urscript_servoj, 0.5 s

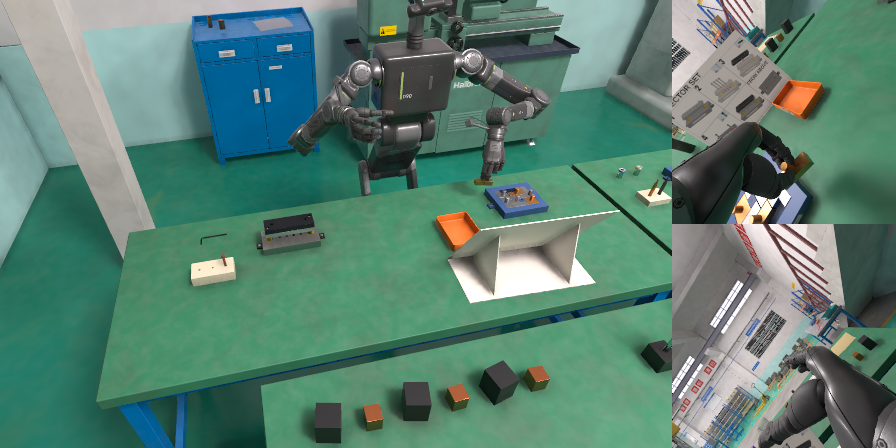R joints 28 49 2 119 -131 36 -78, 522 -281 477, 56 82 14, 81 -57 11, 96, tips 15 -12 123, 21 106 124, 4 106 125, -13 107 122, -28 104 102. L joints 32 58 -46 133 42 -71 37, 372 182 108, 1 0 -100, -90 43 -1, 5, tips 15 -35 124, 24 -55 125, 7 -56 125, -10 -43 57, -21 -39 53. Torso joints 369. Base. Camera 1629 -641 1081, -75 14 -65, 21 98 -2
servoj([0.4814, 0.8467, 0.0343, 2.0708, -2.2837, 0.6273, -1.3617]) # right
rq_move(0) # right
set_thumb([0.015, -0.012, 0.123]) # right
set_index([0.021, 0.106, 0.124]) # right
set_middle([0.004, 0.106, 0.125]) # right
set_ring([-0.013, 0.107, 0.122]) # right
set_little([-0.028, 0.104, 0.102]) # right
servoj([0.5573, 1.0100, -0.7950, 2.3235, 0.7268, -1.2402, 0.6463]) # left
rq_move(241) # left
set_thumb([0.015, -0.035, 0.124]) # left
set_index([0.024, -0.055, 0.125]) # left
set_middle([0.007, -0.056, 0.125]) # left
set_ring([-0.010, -0.043, 0.057]) # left
set_little([-0.021, -0.039, 0.053]) # left
set_torso([0.369])
set_base([0.000, 0.000, 0.0000])

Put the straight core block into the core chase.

servoj([0.4815, 0.8460, 0.0343, 2.0709, -2.2851, 0.6282, -1.3611]) # right
servoj([0.3952, 1.2620, -0.6801, 2.2459, 0.7249, -1.0465, 0.7789]) # left
rq_move(255) # left
set_thumb([0.016, -0.050, 0.119]) # left
set_index([0.023, -0.048, 0.122]) # left
set_middle([0.006, -0.048, 0.122]) # left
set_ring([-0.010, -0.042, 0.056]) # left
set_little([-0.020, -0.039, 0.053]) # left
set_base([0.000, 0.000, 0.0002])
